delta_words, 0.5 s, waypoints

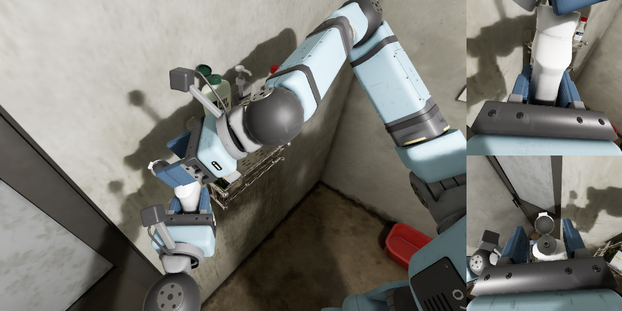R -113 238 239, -90 44 2, 2 0 100, 55. L -106 341 240, 2 0 100, 100 0 -2, 39. Camera 1867, -5 69 72, 100 8 0

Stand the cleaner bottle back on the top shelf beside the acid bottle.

R right 3 down 16 near 1 tipleft 6 L left 1 tipaway 0 close 10
